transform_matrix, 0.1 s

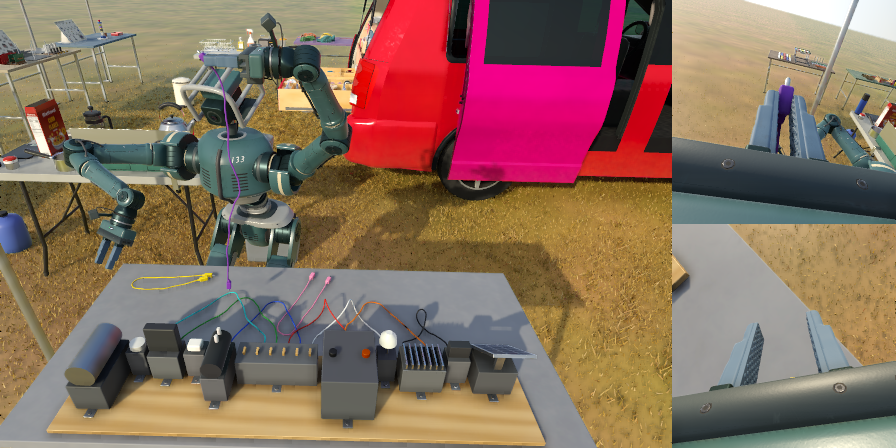R 500 -222 133, 61 -19 -77, -29 -96 0, 42. L 443 196 731, 25 -97 2, -97 -25 0, 12. Base. Camera 1290 693 894, -83 -20 -52, -25 97 2
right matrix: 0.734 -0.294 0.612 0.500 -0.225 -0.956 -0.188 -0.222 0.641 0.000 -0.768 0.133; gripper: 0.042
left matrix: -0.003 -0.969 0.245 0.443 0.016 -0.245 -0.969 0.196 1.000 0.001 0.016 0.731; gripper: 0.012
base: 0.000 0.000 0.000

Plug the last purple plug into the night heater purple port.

right matrix: 0.734 -0.293 0.613 0.499 -0.224 -0.956 -0.189 -0.221 0.641 0.002 -0.767 0.133
left matrix: -0.003 -0.969 0.245 0.443 0.018 -0.245 -0.969 0.198 1.000 0.002 0.018 0.730; gripper: 0.000
base: 0.004 -0.009 0.000
